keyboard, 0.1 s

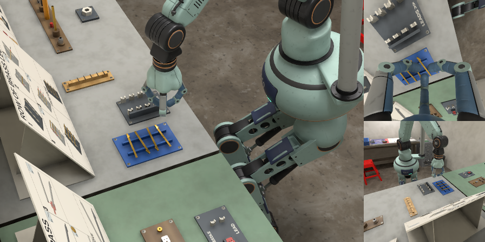R -9 1124 1168, 0 100 1, 85 1 -53, 17, tips 0 -16 132, 14 8 133, -14 9 132. Camera 2005, 2 71 71, 100 -4 0

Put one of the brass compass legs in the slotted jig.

> a1 f4 s6 q1
